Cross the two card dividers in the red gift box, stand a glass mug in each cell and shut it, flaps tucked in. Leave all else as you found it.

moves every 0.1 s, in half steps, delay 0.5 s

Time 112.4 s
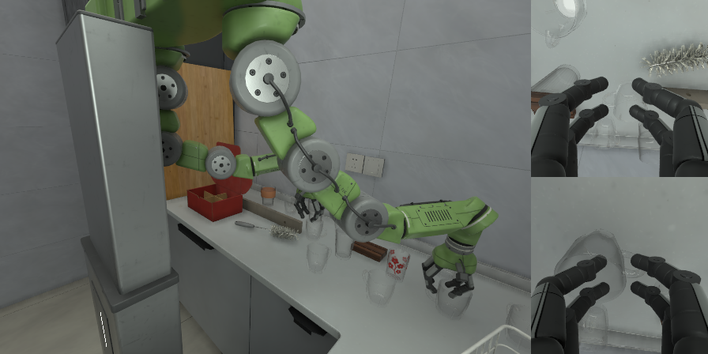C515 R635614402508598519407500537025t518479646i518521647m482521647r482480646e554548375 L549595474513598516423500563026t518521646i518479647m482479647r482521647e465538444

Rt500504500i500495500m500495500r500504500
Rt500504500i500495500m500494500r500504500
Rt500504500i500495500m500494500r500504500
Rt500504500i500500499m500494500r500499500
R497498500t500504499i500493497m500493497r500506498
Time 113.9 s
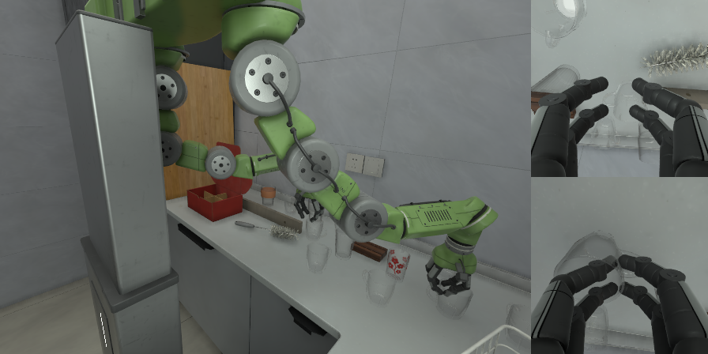C515 R634614402508598519407500537000t518491646i518506645m482506646r482490646e553548375 L549595474513598516423500563026t518521646i518479647m482479647r482521647e465538444

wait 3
R497478500 L506500513
R497458500 L517502524
R500438500t501519489i500474485m500474483r500527484 L528504536
R497424500t501522487i500471482m500470480r500531481 L534506544
R496402501t501524485i499468479m499468477r499534478 L535506549
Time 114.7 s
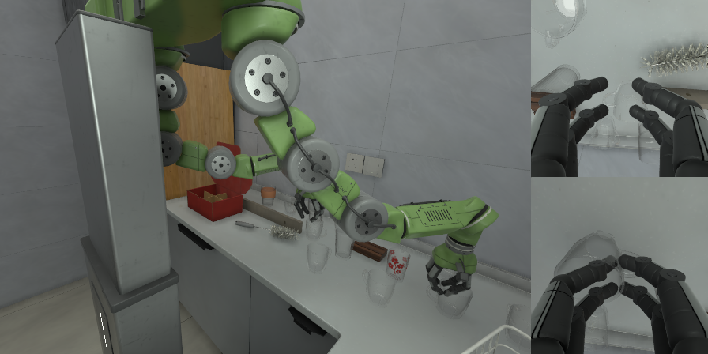C515 R635614402508598519407500537000t518491646i518506645m482506646r482490646e554548375 L549595474513598516423500563026t518521646i518479647m482479647r482521647e465538444

R491388504500502500500t501526484i499467478m499466476r499535477 L531506544
R464398518500508500500 L524504534
R433418538499516498500i499467478 L516500523
R408452553496524498500 L506498513
R392478562497528500500
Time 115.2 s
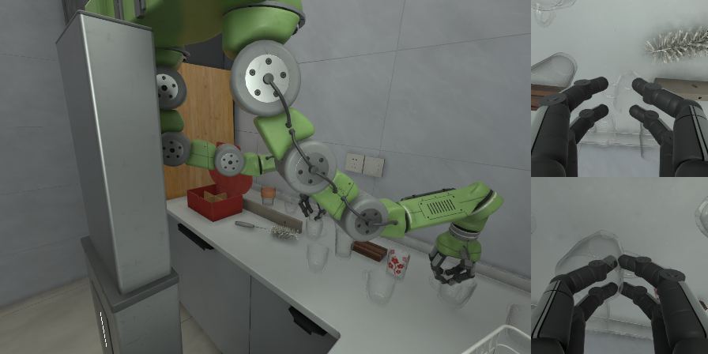C515 R635605402508598519407500537000t518491646i518506645m482505646r482490646e553548375 L554596480513598516423500563026t518521646i518479647m482479647r482521647e473536448

R384494565499530498500
R386496567499530498500
R387498566497530500500e428520512
R387498566497530500500e435518512
R387496566499530498500
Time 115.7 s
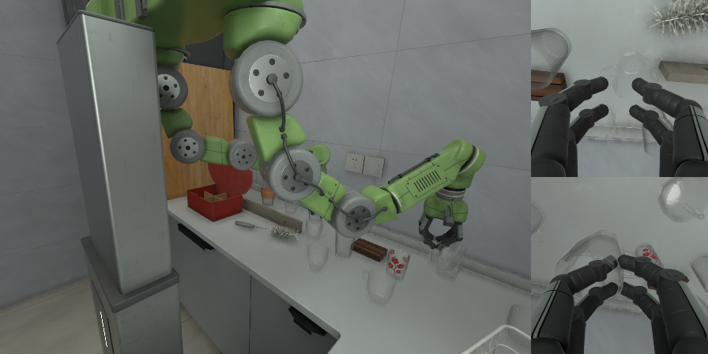C515 R623581409512598517412503548000t518491646i518506645m482505645r482490645e546548378 L562597489513598516423500563026t518521646i518479647m482479647r482521647e480532453

R389496565499530498500
R397496559497526500500
R413496550497522500500i499468479m499467477r499535477
R433498538499518498500
R455498527500512500500
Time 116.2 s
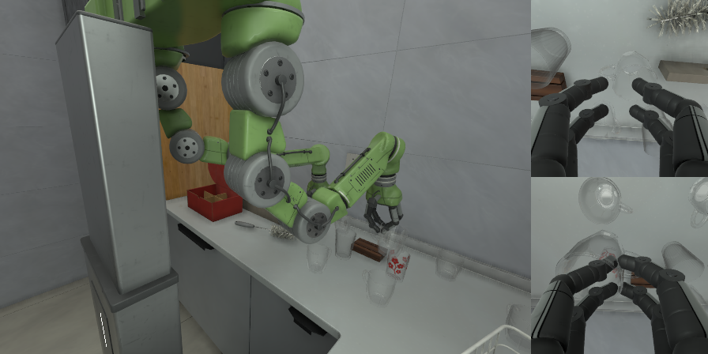C515 R593580426518598510429506570000t518491646i518506645m482505645r482490645e524555382 L561597489513598516423500563026t518521646i518479647m482479647r482521647e480533453

R476498515
R491498504
R496498498500500500500
hold
R497498500 L497500500
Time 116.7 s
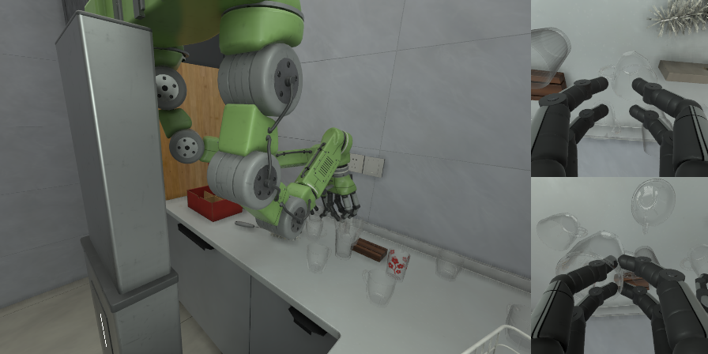C515 R569579440523597504447509585000t518491646i518506645m482505645r482491645e513554383 L561597489513598516423500563026t518521646i518479647m482479647r482521647e480533453

L501516502500506500500
Rt502526483i499468479m499467477r499535477 L506532505500512500500
Ri499468479m499467477r499535477 L507538507502512499500
Ri499468479m499467477r499535477e498486497 L506540505502508499500e504508502
Ri499468480m499467477r499535477 L505540504e513508508
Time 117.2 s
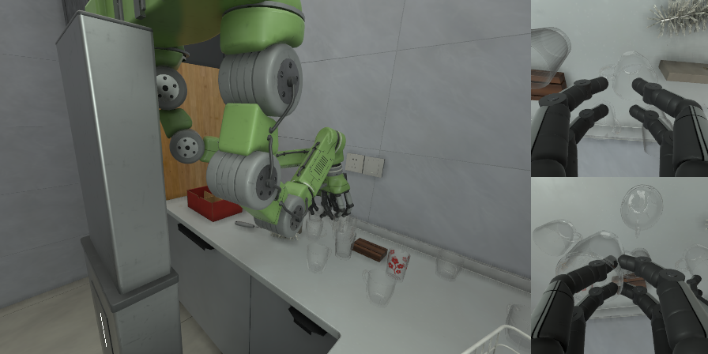C515 R566579442522597503450509586000t518491646i518506645m482505645r482491645e512553383 L561597489513598516423500563026t518521646i518479647m482479647r482521647e480533453

Ri499468480m499467477r499535477 L503538505
Ri499468480m499467477r499535477 L501538504
Ri499468479m499467477r499535476 L503528505
Ri499468479m499467477r499535476 L501516502
Ri499468479m499467477r499535476
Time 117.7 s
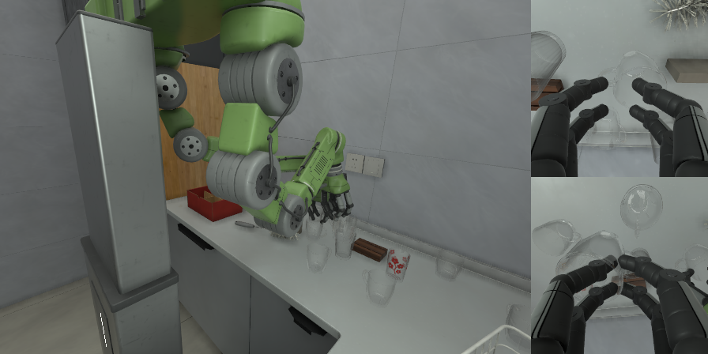C515 R566579442522597503450509586000t518491646i518506645m482505645r482491645e512552383 L563605491514598515427500569026t518521646i518479647m482479647r482521647e482534454

Ri498468479m499467477r499535476
Ri498468479m499467477r499535476 Lt500498500i500504500m500504500r500496500
Ri498468479m499467477r499535476 Lt500495500i500506500m500506500r500494500
Ri498468480m498467477r499535477 Lr500494500
Ri498468480m498467477r498535477 Lt500495500i500506499m500506499r500494499
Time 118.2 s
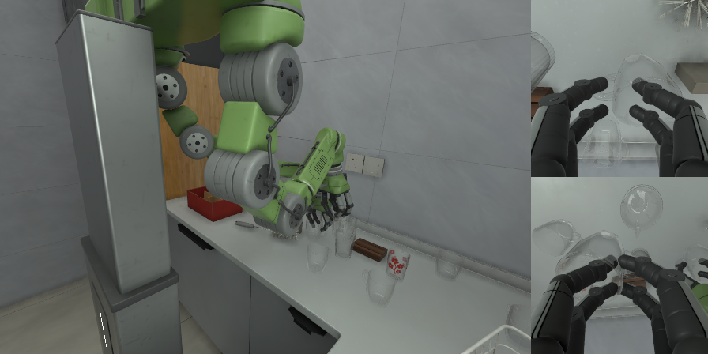C515 R566579442522597503449509586000t518491646i518506645m482505645r482491645e512552383 L565615492514598515428500569026t518521646i518479647m482479647r482521647e485535456

Ri498468480m498467477r498535477 Lt500495500i500506499m500506499r500494499
Ri498468480m498467477r498535476 Lt500495500i500505500m500505500r500494500
Ri498468480m498467477r498535476 Lt500495500i500504500m500505500r500495500
Ri498468480m498467477r498535476 Lt500495500i500504500m500505500r500495500
Ri498468480m498467477r498535476 Lt500495500i500502500m500502500r500499500
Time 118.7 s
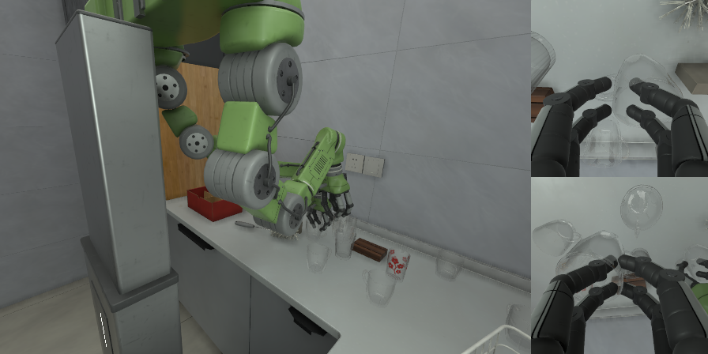C515 R566579442522597503449509586000t518491646i518506645m482505645r482491645e512552383 L565615492515598515428500569017t518517646i518484647m482484647r482516647e485535456

Ri498468480m498467477r498535476 Lt500495497i500509496m500509496r500491496
Ri498468480m498467477r498535476 Lt500485492i500523487m500523487r500476487
Ri498468480m498467477r498535476 Lt500477486i500535477m500535477r500464476
Ri498468480m498467477r498535476 Lt500475485i500536475m500537475r500463474
Ri498468480m498467477r498535476 Li500535477m500536475r500464475
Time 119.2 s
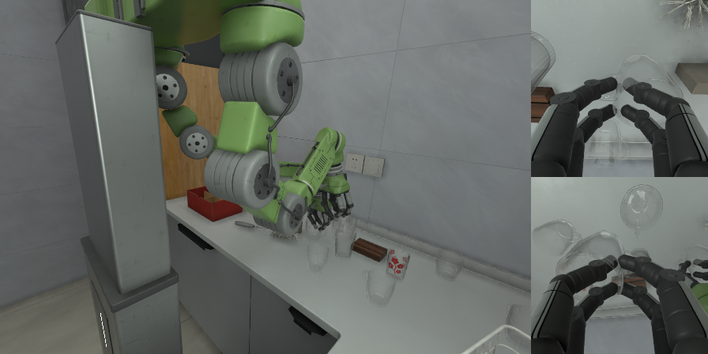C515 R566579442522597503449509586000t518491646i518506645m482505645r482491645e512552383 L565615492515598515428500569004t518510647i518490647m482490647r482510647e485535456

Ri498468480m498467477r498535476 Lt501476485i500534477
Ri498468480m498467477r498535476
Ri498468480m498467477r498535476
Ri498468480m498467477r498535476
Ri498469480m498467477r498535476 Le501510502
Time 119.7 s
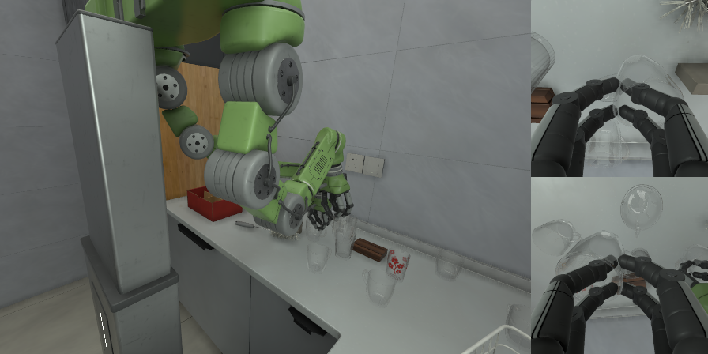C515 R566579442522597503449509586000t518491646i518506645m482505645r482491645e512552383 L565615492514598515428500569000t518508646i518493645m482492646r482507646e485535456

Ri498469480m498467477r498535476
Ri498469480m498467477r498535476
Rt502527482i498469480m498467477r498535476
Ri498469480m498467477r498535476
Ri498469480m498467477r498535476
Ri498468480m498467477r498535476
